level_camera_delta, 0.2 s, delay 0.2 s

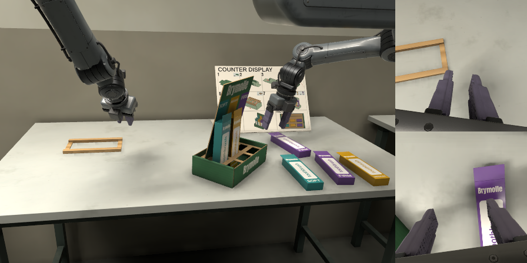R 308 396 1180, -17 98 13, 89 10 44, 74. L -226 334 1009, 1 72 69, 98 14 -16, 26. Base. Camera 481, 1 34 94, 100 -3 0

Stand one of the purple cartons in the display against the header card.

R505509513484506482500 L500500500 B500500500
